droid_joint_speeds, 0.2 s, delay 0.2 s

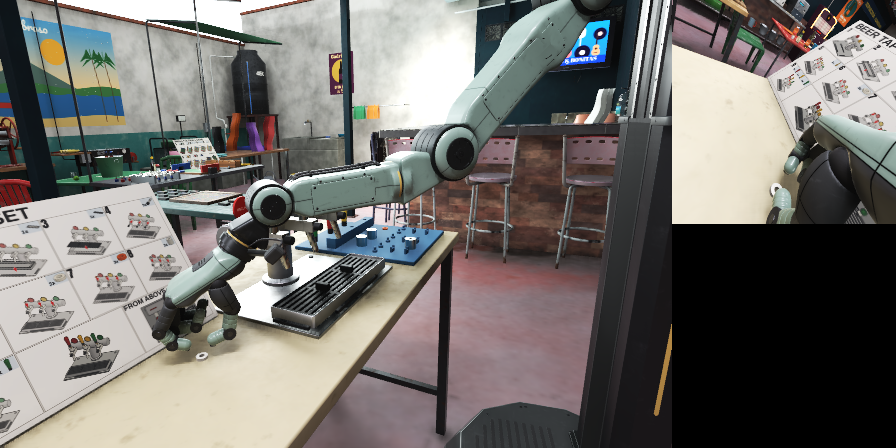R joints -38 38 48 0 -46 1, 661 481 800, 4 3 -100, 79 61 5, 11, tips 22 35 129, 23 78 131, 8 53 89, -13 48 80. Torso joints 664. Base. Camera 261 948 1149, 31 -92 -25, -95 -31 -4

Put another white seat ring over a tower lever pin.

[0.00, 0.03, -0.11, 0.00, 0.08, 0.00, 0.90, 0.000, 0.000, 0.000, 0.000, 0.000, 0.000, 0.000, 0.000, 0.000, 0.000, 0.000, 0.000, 0.000, 0.000, 0.000, 0.00]
